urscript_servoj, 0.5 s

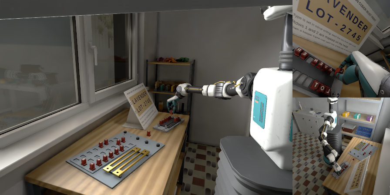R joints 10 73 54 78 -48 -8, 370 -782 84, 0 0 -100, 88 -47 0, 6, tips 15 30 124, 16 58 125, 6 44 70, -10 41 62, -21 40 55. Torso joints 287. Base. Camera 378 619 544, 13 -96 -25, -99 -14 2
servoj([0.1826, 1.2787, 0.9502, 1.3567, -0.8417, -0.1362])
rq_move(240)
set_thumb([0.015, 0.030, 0.124])
set_index([0.016, 0.058, 0.125])
set_middle([0.006, 0.044, 0.070])
set_ring([-0.010, 0.041, 0.062])
set_little([-0.021, 0.040, 0.055])
set_torso([0.287])
set_base([0.000, 0.000, 0.0000])

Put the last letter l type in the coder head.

servoj([0.1779, 1.2721, 0.9530, 1.3481, -0.8341, -0.1306])
rq_move(255)
set_thumb([0.016, 0.034, 0.124])
set_index([0.017, 0.054, 0.125])
set_ring([-0.010, 0.040, 0.062])
set_base([0.000, 0.000, 0.0004])
